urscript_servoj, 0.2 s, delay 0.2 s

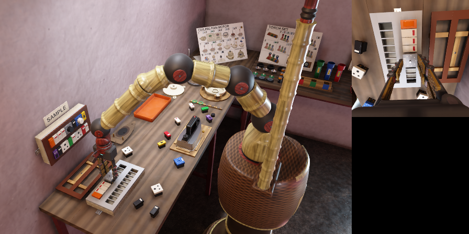R joints -28 38 27 70 0 45 117, 638 323 81, 0 0 -100, 100 0 0, 43. Torso joints 262. Base. Camera -47 1026 1122, 35 -72 -61, -90 -44 0
servoj([-0.4862, 0.6649, 0.4707, 1.2174, 0.0039, 0.7816, 2.0506])
rq_move(172)
set_torso([0.262])
set_base([0.000, 0.000, 0.0000])

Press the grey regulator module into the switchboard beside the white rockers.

servoj([-0.4856, 0.6986, 0.4792, 1.2008, 0.0034, 0.7543, 2.0500])
rq_move(192)
set_base([0.000, 0.000, 0.0001])
